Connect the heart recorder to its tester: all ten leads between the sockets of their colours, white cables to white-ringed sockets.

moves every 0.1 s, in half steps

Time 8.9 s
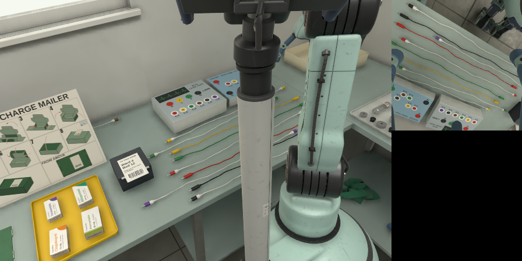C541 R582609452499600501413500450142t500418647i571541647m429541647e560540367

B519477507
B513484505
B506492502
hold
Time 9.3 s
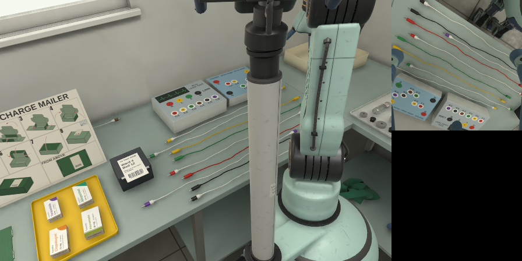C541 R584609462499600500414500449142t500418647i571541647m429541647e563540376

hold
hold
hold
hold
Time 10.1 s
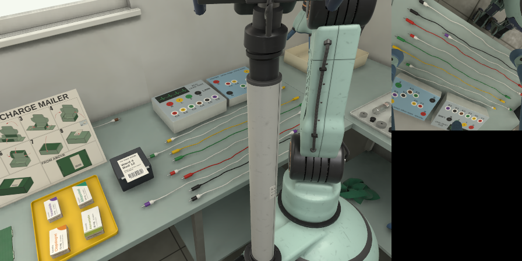C541 R584609460499600501414500449142t500418647i571541647m429541647e563540376

R441522512505530514500t500512500i490494500m510494500
R419530516506542518500i490494500m510494500
R409534519504548522500t500510499i491495499m509495499
R406538521502550526500t500507499i491495499m509495499
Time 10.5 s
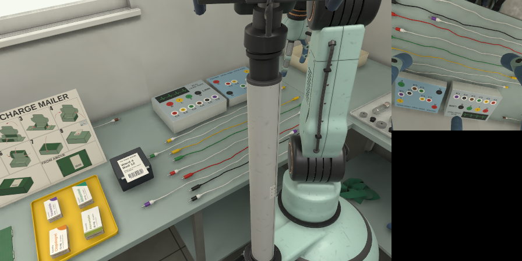C541 R568615463488599506404490475123t500430647i560535647m440535647e564539375

R404536521500552526500t500506500i490495500m510495500
R404534521496552526500t500506500i489494500m511494500
R406534521492550527500t500506500i489494500m511494500
R408536521490550527500t500507500i490494500m510494500
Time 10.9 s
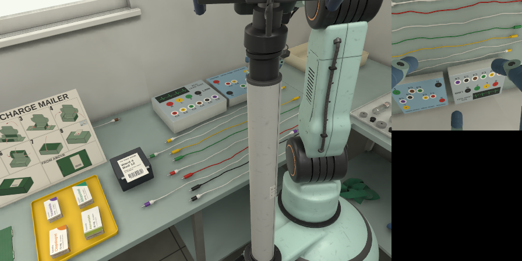C541 R546622468473596510405472513100t500438646i548528647m452528647e564540378

R410536521488550527500t500508500i490494500m510494500
R411532518487550527500t500508500i490494500m510494500
R411532518485548528500t500509500i490494500m510494500
R410532521481548528500t500509500i490494500m510494500
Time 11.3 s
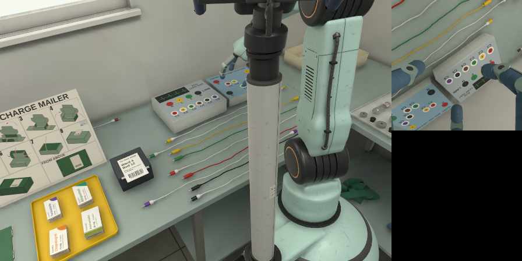C541 R526630472459590513424459550075t500448646i537521647m463521647e564540384

R412530520478548526500t500511500i490494500m510494500
R414530520476546524500t500512500i490494500m510494500
R413530518476546526500t500512500i490494500m510494500
R414530520474546525500t500512500i490494500m510494500
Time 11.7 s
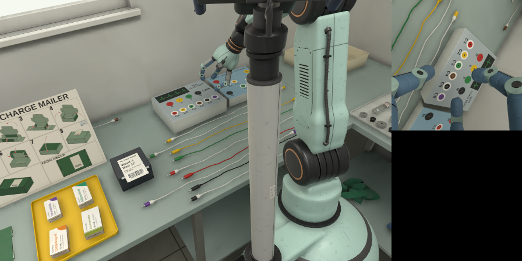C541 R507636476448584513455459579049t500461647i525515647m475515647e561543393

R415528520472544525500t500512500i495497500m505497500
R414528520470544525500t500512500i495497500m505497500
R415528520468544523500t500506500i499499499m501499499
R417528518468542521500t500507497i487492494m513493494
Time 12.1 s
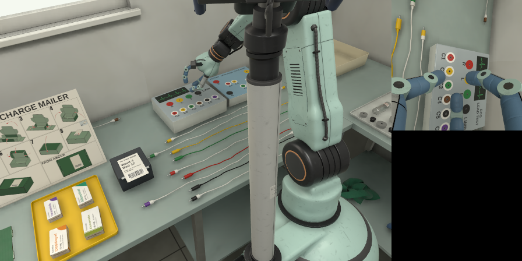C541 R488642479439578513490476596029t500475647i519511647m481511647e555547403

R417526518468540521500t500504500i499499500m501499500
R417526520466540521500t500508497i491495496m509495496
R419528520464540521500t500515494i484491491m516491491
R419528520462540520500t500501500i500500501m500500501
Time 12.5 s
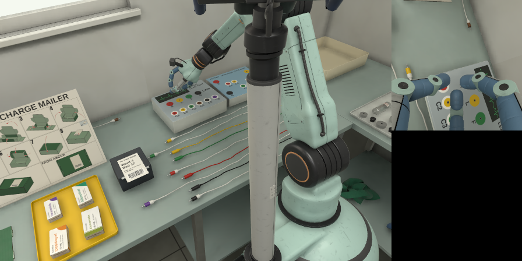C541 R470648483432572513521503598008t500484643i509505642m491505642e547553412

R419526520461540518500t500495503i509505504m491505504
R419526520461540518500i511508506
R419528518461538518500
R419530520459538518500t500499501i503502501m497502501
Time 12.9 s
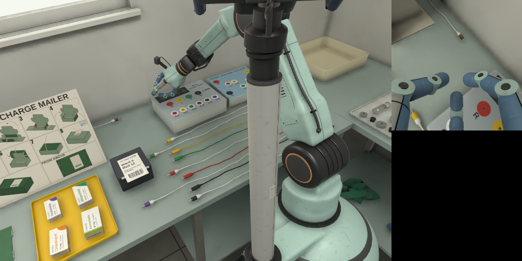C541 R452653486427567512545534582023t500480646i517510646m483509646e538561420

R419534520459538516500m499501501
R421538517459536514500
R419544518457536514500
R421552519457538514500
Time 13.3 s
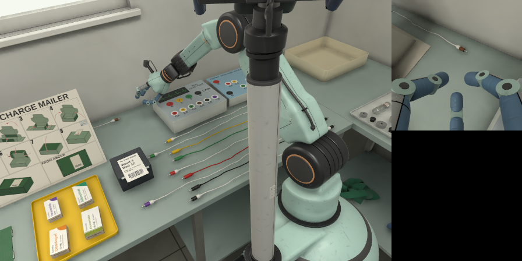C541 R437660489424564512558559557025t500479647i518510646m482510647e528572427

R421558519459536514500
R423564519459534512500
R429564517463532512500
R441558516469528509500
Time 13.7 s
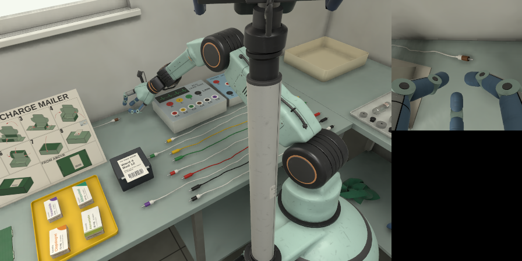C541 R418675493422561512562577514025t500479647i518510646m482510647e517589432

R455548512474520506500
R475528508486512503500
R492508503
R500500500
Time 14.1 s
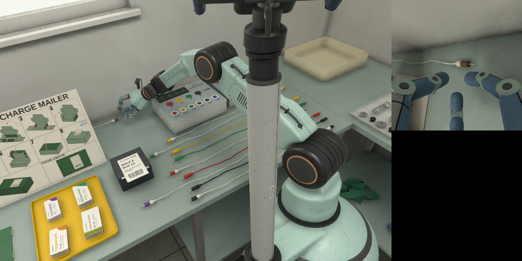C541 R412681495421560513561579499025t500479647i518510646m482510647e513597434

hold
R496502502
R480512506498498500500
R463524510498494500500
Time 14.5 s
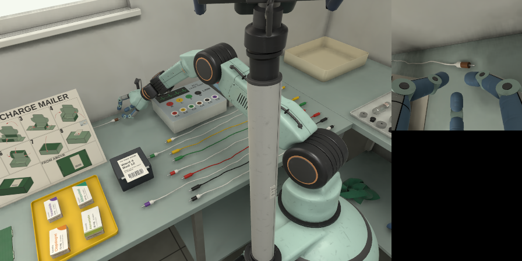C541 R411681495421560513561580499025t500479647i518510646m482510647e512600434

R455532512498494500500
R453532512498494500500
R457530512500496498500
R463530512500496498500
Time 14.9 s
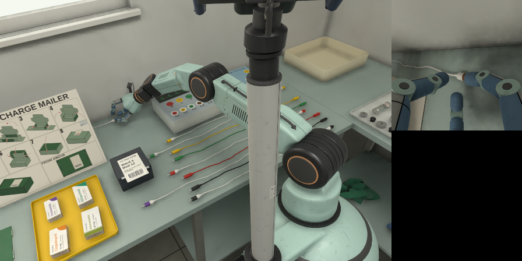C541 R402688497421561508561579501025t500479647i518510646m482510647e507617436

R476528506
R488524503
R494520503
R496518500
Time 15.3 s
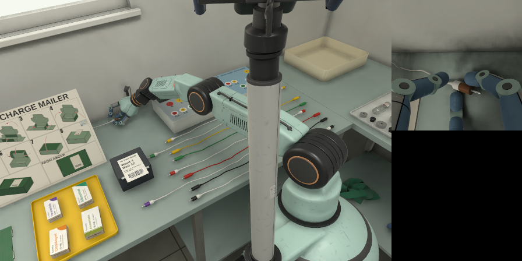C541 R397694498421561506562579501024t500479647i518510646m483508646e506629436

R498516500m499503501
Ri501503501m498505502
Rm497507502
Ri501505501m497508502
Ri490497501m510499501
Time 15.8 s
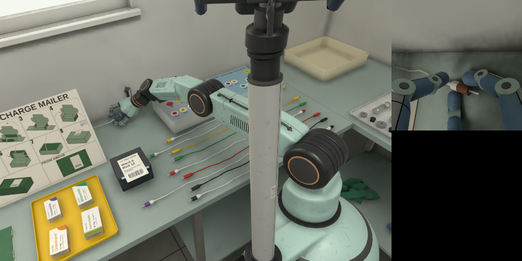C541 R397694498421561507561579501022t500479647i517507646m483505645e506630436

Ri484494494m517495494
hold
Ri491500495m510500495
Ri491503496m510503496
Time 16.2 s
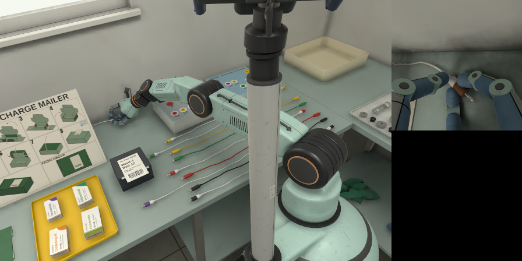C541 R397695498421561507561579501013t500479647i512502645m489500644e505630436

Ri491503497
hold
hold
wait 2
R502496500
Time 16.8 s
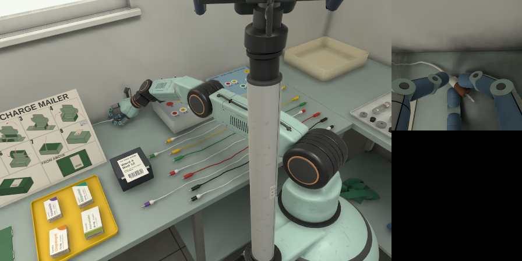C541 R397695498421561507561579501014t500479647i512503645m489502644e505630436

R502490500
R504482500
R510478497
R520476494
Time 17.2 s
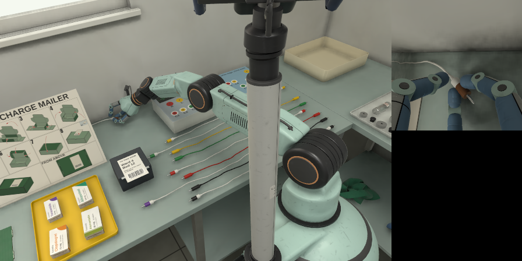C541 R398691498421561507561579501015t500479647i512507645m489503645e506625436

R527476491
R529476489
R527478489
R517486492
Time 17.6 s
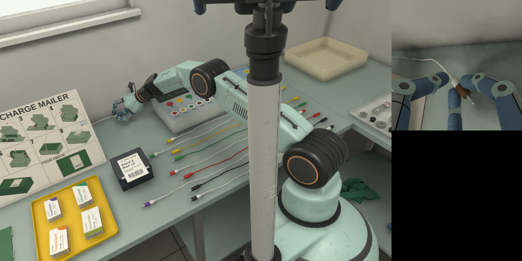C541 R404687496421561507561579501015t500479647i512507645m489503645e509612436

hold
hold
hold
hold
hold
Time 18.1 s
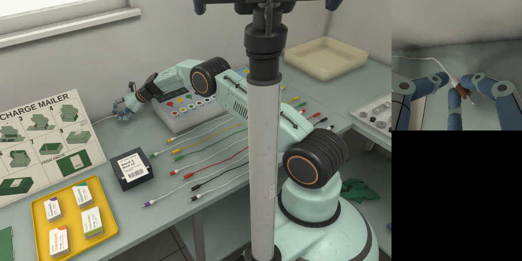C541 R404686496421561507562579501015t500479647i512508645m489503645e509610436

B495495501
B488487502
B482479504
B479475504
